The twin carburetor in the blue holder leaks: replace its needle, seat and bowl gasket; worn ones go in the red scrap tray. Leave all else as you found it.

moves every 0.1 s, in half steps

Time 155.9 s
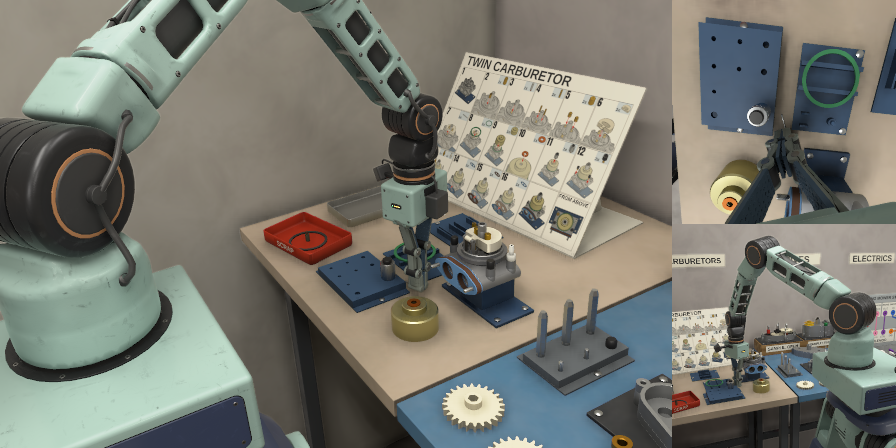C527 R519645483500600500565500576000e474509447

R507502493
R507502493
R507502493
R507500493
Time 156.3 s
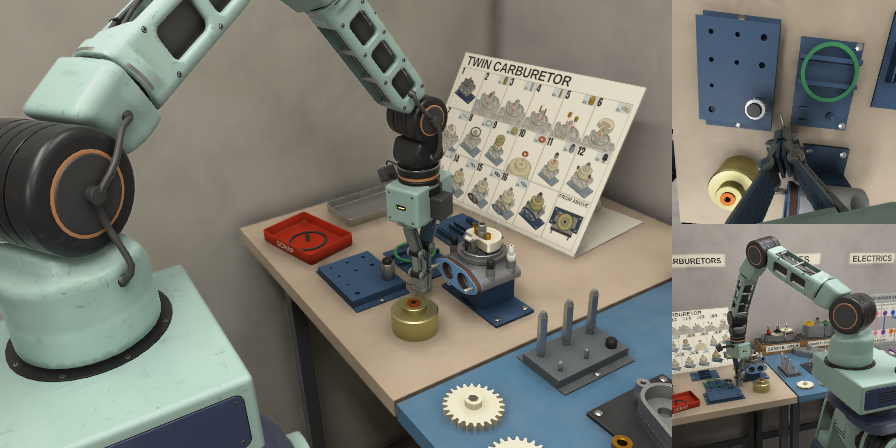C527 R520645482500600500565500576000e475509446

R506500495
R506500497
hold
hold
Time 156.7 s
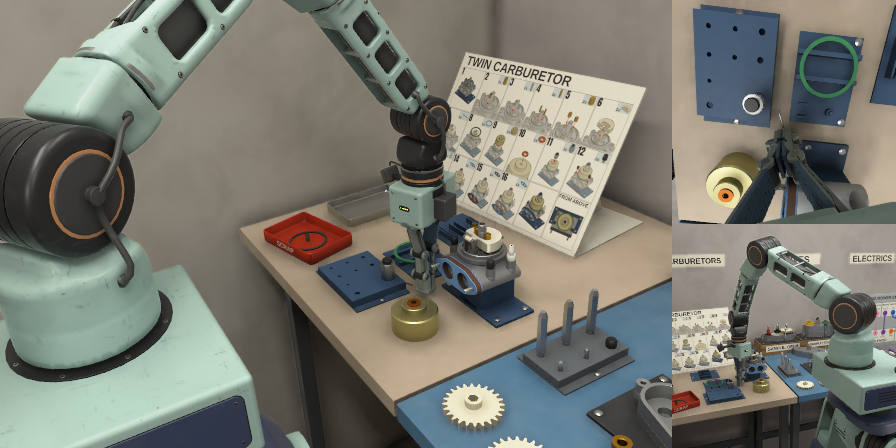C527 R521645481500600500565500576000e476509446

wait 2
R500496500
R498492500
R493492509
R488498516500502500500
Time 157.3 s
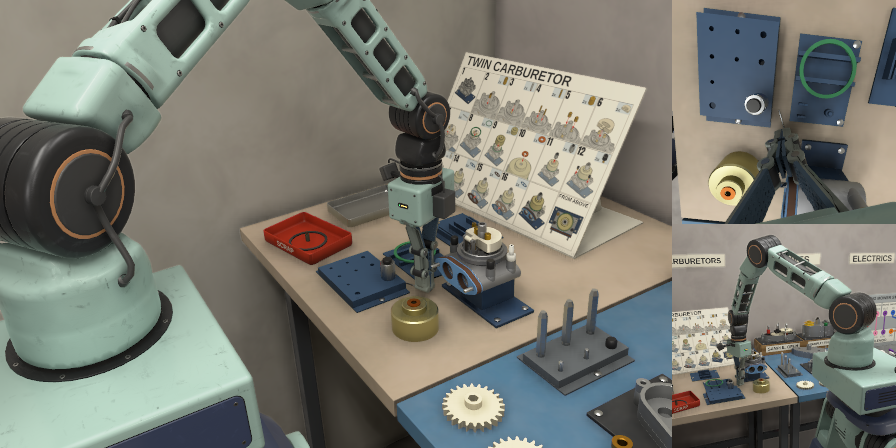C527 R520643482500600500565500576000e475508446

R489504513
R496510504
hold
hold
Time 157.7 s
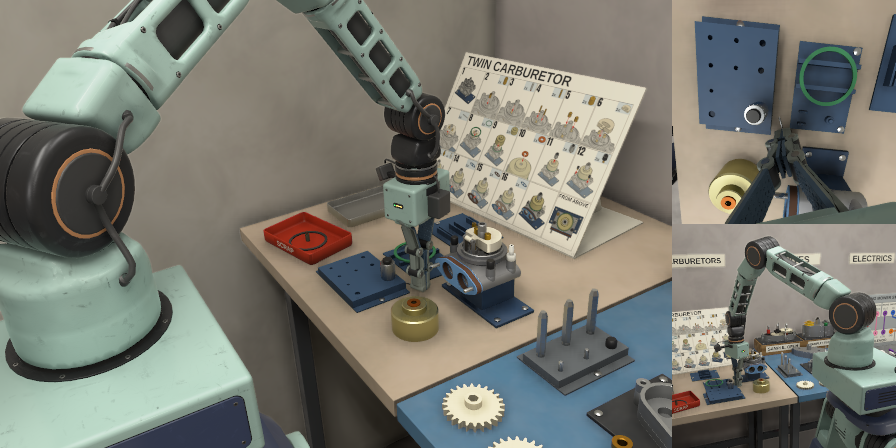C527 R519645484500600500566500575000e474509447

R502502498
R504502498
R506502495
R507502493
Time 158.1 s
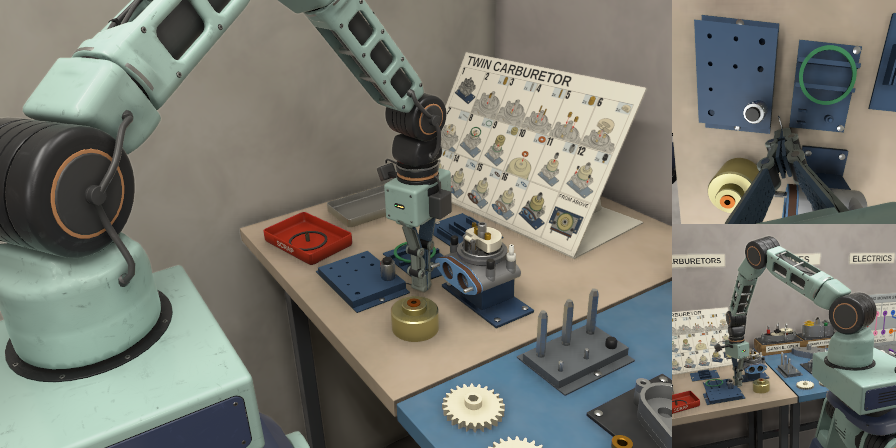C527 R520645483500600500566500575000e475509446

R507502493
R506502495
hold
R502500498
